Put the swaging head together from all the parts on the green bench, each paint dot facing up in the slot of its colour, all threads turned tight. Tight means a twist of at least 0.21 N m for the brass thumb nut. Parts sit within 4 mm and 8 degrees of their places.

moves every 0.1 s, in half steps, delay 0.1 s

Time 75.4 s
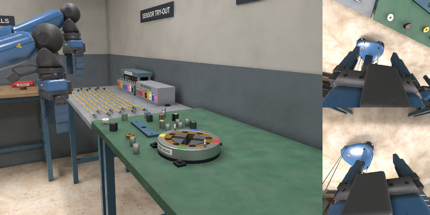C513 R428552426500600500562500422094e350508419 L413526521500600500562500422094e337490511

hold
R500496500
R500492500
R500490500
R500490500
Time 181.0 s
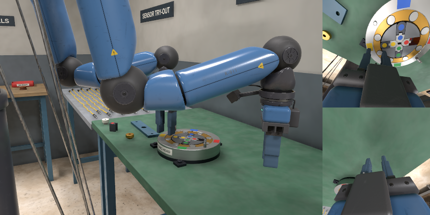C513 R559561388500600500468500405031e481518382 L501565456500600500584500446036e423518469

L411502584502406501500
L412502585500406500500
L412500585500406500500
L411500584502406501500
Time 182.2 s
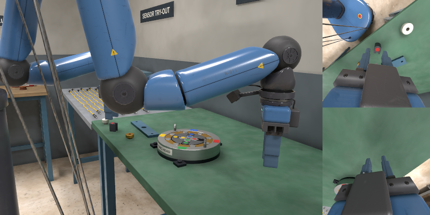C513 R559561388500600500468500405031e481518382 L452566503500600500533500594036e387516457

hold
hold
hold
hold
L504510501
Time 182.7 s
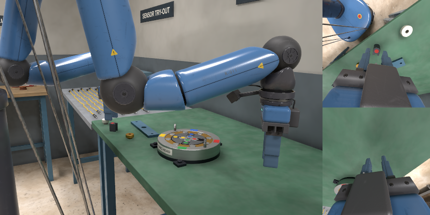C513 R559561388500600500468500405031e481518382 L452567503500600500532500595036e387516457

L510522501
L508528499500502500500
L503528500500502500464
L500518500
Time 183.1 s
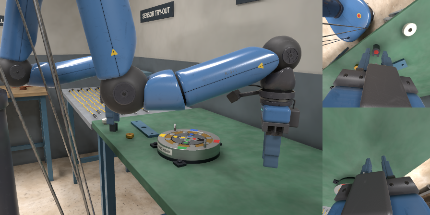C513 R559561388500600500468500405031e481518382 L453572503500600500533500594036e388516457

L500508500
hold
hold
hold
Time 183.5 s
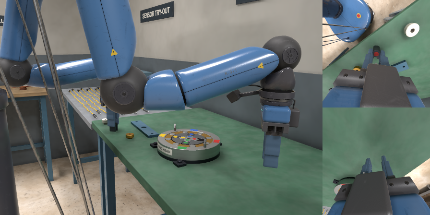C513 R559561388500600500468500405031e481518382 L453574503500600500533500594022e388516457

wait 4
L504480495500506500500
L514456491500514500500
L532428478500536500500
L551412465500558500500
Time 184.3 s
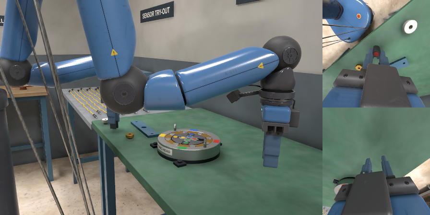C513 R559560388500600500468500405031e481518382 L455569502500600500538500593022e388516458

L566430454498576499500
L577460448497590500500
L584482443499594502500
L585494442500594500500
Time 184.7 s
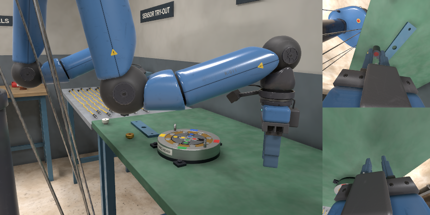C513 R559560388500600500468500405031e481518382 L468555493500600500580500560022e396519467

L582500442498596499500
L582500442498596499500
L582498442498596499500
L581498443498594499500
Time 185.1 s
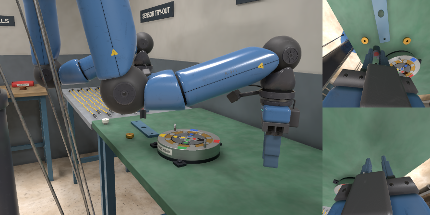C513 R559561388500600500468500405031e481518382 L486554480500600500600500492022e410520472

L581500443500594500500
L582500442500594500500
L582498442498594499500
L581498443498594499500
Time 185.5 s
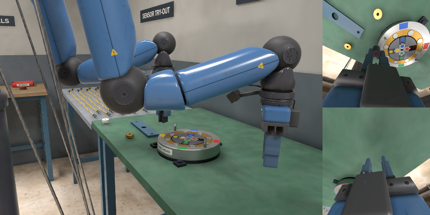C513 R559561388500600500468500405031e481518382 L504555468500600501569501428022e428518471

L581504443500594500500
L578512444500592500500
L570522450498582499500
L558530461498568499500
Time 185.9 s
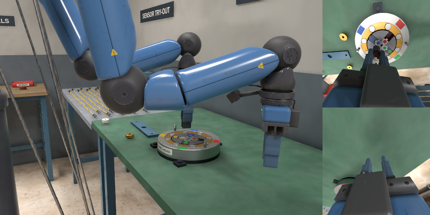C513 R559561388500600500468500405031e481518382 L522556455499600500505500400022e445512466

L538526475498544499500
L518516489498522499500
L504508495500510497500
hold
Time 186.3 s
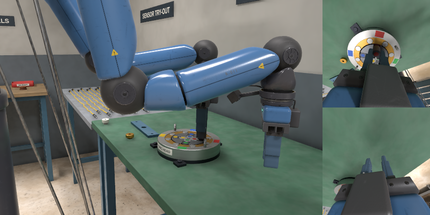C513 R559561388500600500468500405031e481518382 L531562449499600500469500405022e453508463

L499498502500500500500
hold
hold
hold
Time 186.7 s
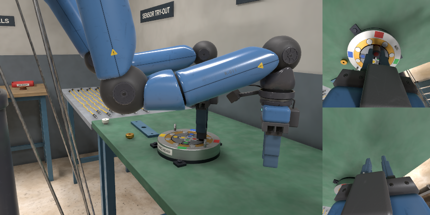C513 R559560388500600500468500405031e481518382 L531562449500600500468500405022e453508463

L500502500
L497506500
L497510500
L500516500
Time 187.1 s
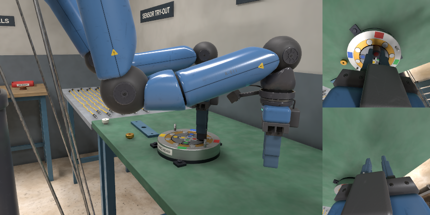C513 R559561388500600500468500405031e481518382 L531563449500600500468500405022e452508463

L500520500
L500522500
L500518500
L500510500
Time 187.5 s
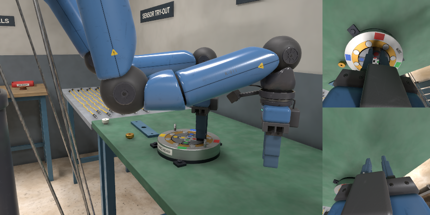C513 R559561388500600500468500405031e481518382 L531567449500600500468500405022e452508463

L500504500
hold
hold
L500500500500500500510
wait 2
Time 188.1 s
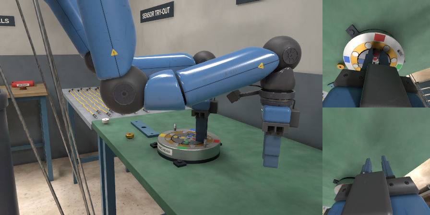C513 R559561388500600500468500405031e481518382 L531569449500600500468500405022e452508463

hold
hold
hold
hold
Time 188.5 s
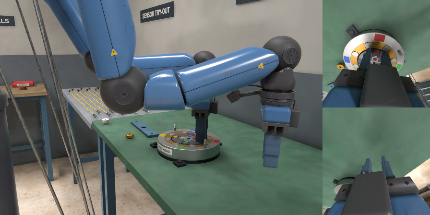C513 R559561388500600500468500405031e481518382 L531569449500600500468500405032e453508463

hold
R499498502500498500527 L497496500
R495494506500496500500 L495478503
R488490516500492500500 L489462509
R473492540500478500500 L472460523
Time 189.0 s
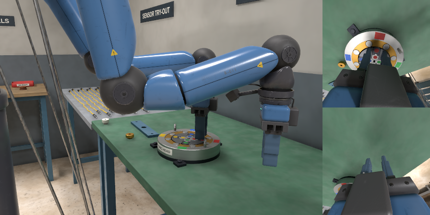C513 R559560389500600500470500405036e481518382 L531566449500600500468500405032e452508464

R455496567500462500500 L452466540500500500512
R440498591500450500500 L431480562
R431498607500442500500 L412494577
R428498613500438500500 L402500585
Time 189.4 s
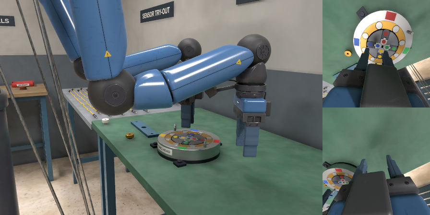C513 R548559405500600500500500400058e475519383 L519560460501600500468500405044e442513467

R427500611502436501500 L400500588
R427500611502436501500 L400500588
R427500611502438501500 L398502586
R428500613502438501500 L397502588
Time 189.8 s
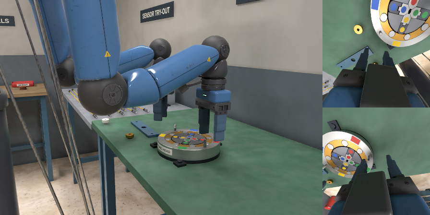C513 R532559430500600499547499412058e470520383 L497559479501600499468500405044e421519472

R428500613502436501500 L398502589
R427500614502436501500 L398502589
R427500614502436501500 L398502589
R427500614502436501500 L397502591
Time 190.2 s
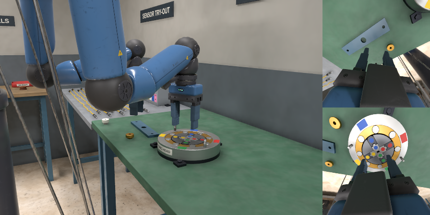C513 R516559454500600499583499444058e472519389 L474560498501600499468499405044e404520470

R427500614502438501500 L398504589
R429506616502438501500 L401514586
R429514616502436501500 L408526582
R429526616502436501500 L423536568
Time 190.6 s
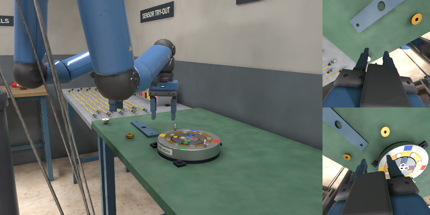C513 R500560479500600499599500488058e474516403 L453562517501600499468499405044e398519462

R430538611502438501500 L441540552
R439544598502446501500 L464532532
R449540580502456501500 L483518517
R468528552503472500500 L495508506
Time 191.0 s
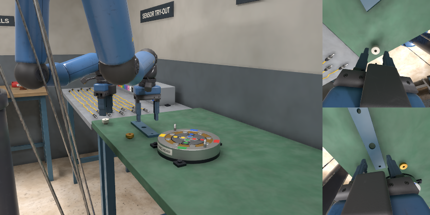C513 R486569502500600499595500531058e473510421 L442569526501600499468499405044e400518459

R485516527503486500500 L499502502502500501500
R495508509
hold
hold
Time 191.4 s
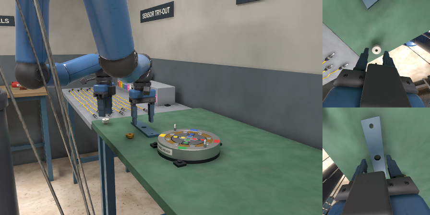C513 R482572507500600500591500541058e472506428 L441569527500600500468500405044e400518459

R502500501500500500500
hold
hold
hold
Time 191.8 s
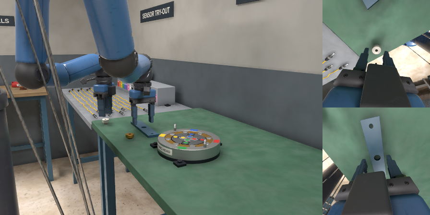C513 R482572507500600500591500541058e472506428 L441569527500600500468500405044e400518459

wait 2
R503508500 L498510499
R504520501 L498522499
R504526501 L498530499
R502526501500502500460 L498530499500500500460
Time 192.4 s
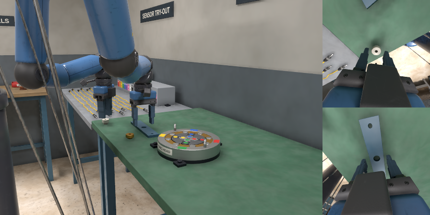C513 R483575507500600500591500541058e472506428 L441572527500600500468500405044e400518458

R500518500500502500460 L498520499500500500460
R498508499500500500460 L500508500500500500460
R498502499500500500460
R501502498500500500460
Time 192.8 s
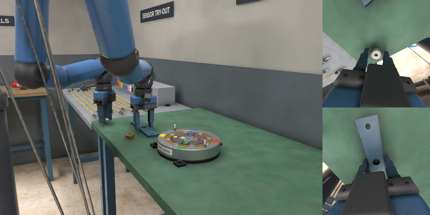C513 R483578507500600500592500540044e472505429 L441576527500600500468500405044e400518458

R501502498500500500490 L500500500500500500470
R501502498500500500490
R500502500500500500490
hold
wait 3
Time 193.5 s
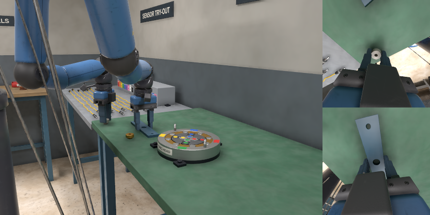C513 R483578507500600500592500540044e472505430 L441576527500600500468500405029e400518458

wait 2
R504482493
R512458484
R529422464
R545398439500498500500 L498500499
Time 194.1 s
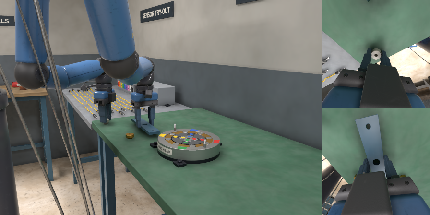C513 R485573504500600500592500540044e472507427 L441576527500600500468500405029e400518458

R561410412500496500500
R571436397
R576466391500498500500
R579486391500498500500
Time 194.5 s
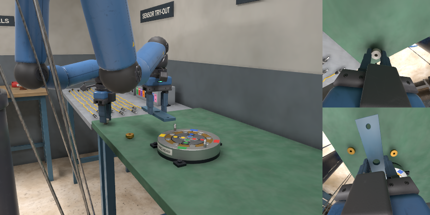C513 R498557485500600500591500542044e475513412 L441576527500600500468500405029e400518458

R577496390498498499500
R575498393498498499500
R566506406498498499500
R554516425
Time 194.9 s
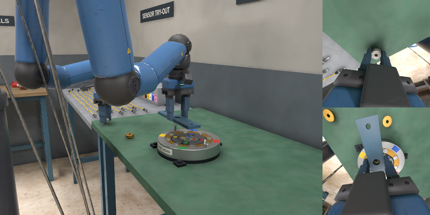C513 R515557461499600500590500544044e475518397 L441576527500600500468500405029e400518458

R534516452
R517510478500498500500
R507502492
hold
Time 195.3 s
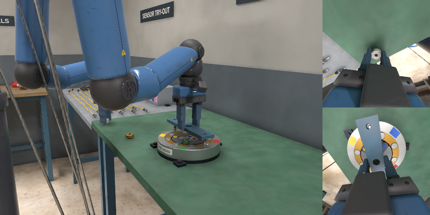C513 R521561452499600500589501545044e474519391 L441576527500600500468500405029e400518458

hold
hold
R500496500
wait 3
R499498502
R499500502500502500500
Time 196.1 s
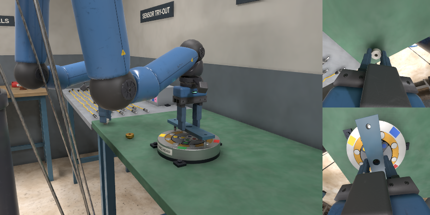C513 R522561452500600500589501545044e474519391 L441576527500600500468500405029e400518458

R498506499
R498512499
R498518499
R500522500
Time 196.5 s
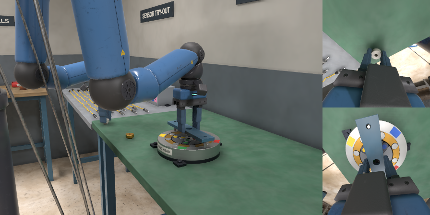C513 R521563452499600500590501544044e473519390 L441576527500600500468500405029e400518458

R500518500
R498514499
R498516499
hold
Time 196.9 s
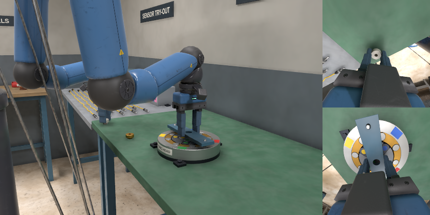C513 R521566452500600500590500544044e473519390 L441576526500600500468500405029e400518458

hold
R501508498500500500500
R504500498
R498500499
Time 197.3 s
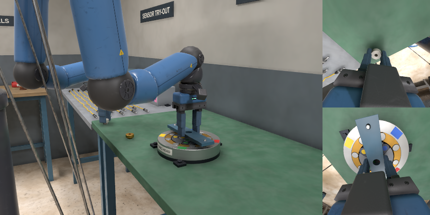C513 R521566452500600500590500544044e473519390 L441576527500600500468500405029e400518458

R493498502
R494496498
R498494496
R502494501
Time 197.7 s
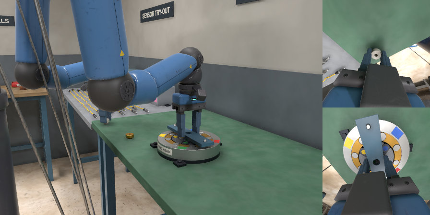C513 R521566452500600500590500544044e473519389 L441576527500600500468500405029e400518458

R502494507
hold
R499496502
R498502499
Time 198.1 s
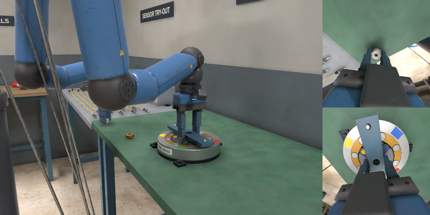C513 R522566452500600500590500544044e473519390 L441576527500600500468500405029e400518458

R498506499
R498504499
R499500502
hold
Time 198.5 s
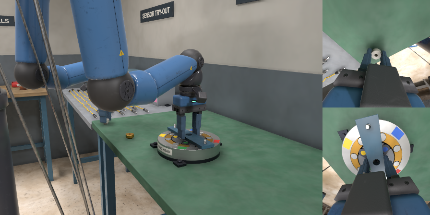C513 R521568452500600500590500544044e473519390 L441576527500600500468500405029e400518458

R500496500
hold
hold
R497500500500500500510
R498500499500500500509
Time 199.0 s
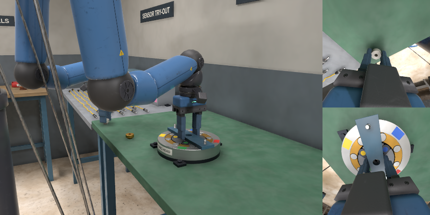C513 R522568452500600500590500544044e473519390 L441576527500600500468500405029e400518458

hold
hold
hold
hold
R500490500 L503488497
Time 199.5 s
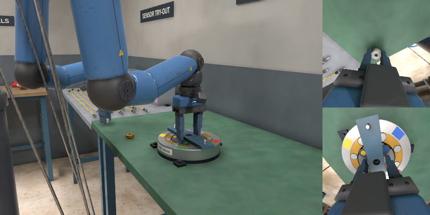C513 R521568452500600500590500544053e473519390 L441576527500600500468500405029e400518458

R500470500 L507470492
R503458500 L521446479
R507460495500498500500 L544426459
R526474483500496500500 L567432439
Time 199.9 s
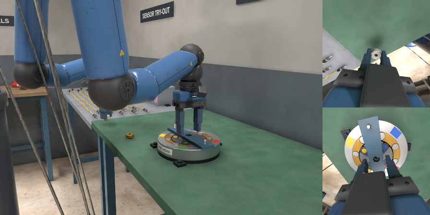C513 R522563452500600500590500544053e473519390 L443570525500600500468500405029e399518458

R550488467500492500500 L585462423
R575498451500488500491 L595488413
R594500441500486500500 L600498409
R595506440500486500500 L601500408
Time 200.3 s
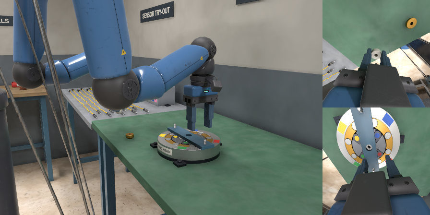C513 R532559446500600500587500550053e476518391 L460560509499600501468500405029e397519464

R584516446498486499500 L601500408
R561522460498490499500 L599500408
R534518476498494499500 L599500408
R512512489 L601500408
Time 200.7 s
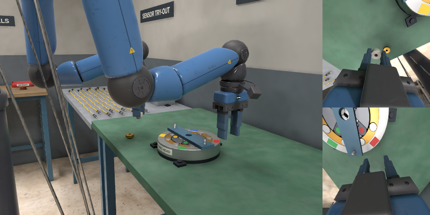C513 R550562434499600500582500558044e483517392 L482560489499600501468500405029e406520471

R504504498 L601500408
L600500409
L600500409
L592498416
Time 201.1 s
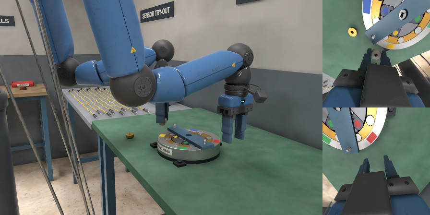C513 R551564433500600500581500559044e484517392 L503561469499600500468500405029e426518471

L577498429
L555502449
L531508471
L512508489
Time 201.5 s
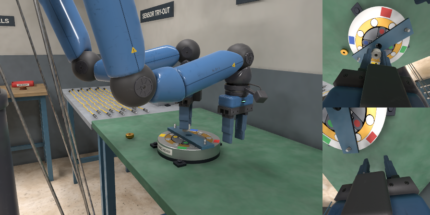C513 R552564433500600500581500559044e484517392 L520561454499600500468500405029e442513466

L504504498
hold
hold
hold
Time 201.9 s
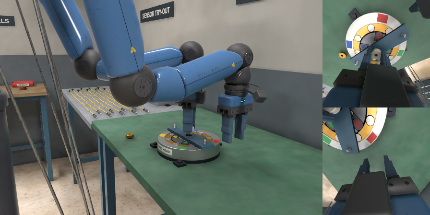C513 R551564433500600500581500559044e484517392 L522562452500600500468500405029e443512466

hold
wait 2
L499502502
L500506500
L500512500
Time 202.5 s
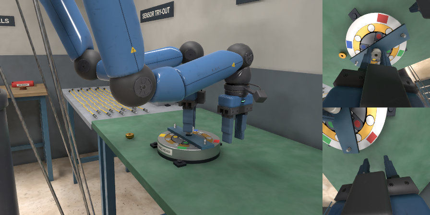C513 R551564433500600500581500559044e484517392 L522562452500600500468500405029e443512466

L500514500
L498514499
L498510499
L500504500
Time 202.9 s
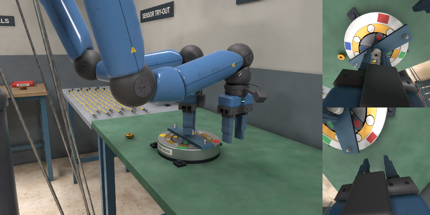C513 R551564433500600500581500559044e484517392 L522565452500600500468500405029e443512466

hold
L500500500
hold
L500500500500500500510
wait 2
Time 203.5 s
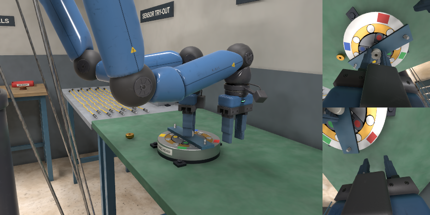C513 R551564433500600500581500559044e484517392 L522566452500600500468500405029e443512466

hold
L500496500
L500482500
L497466500500498500500
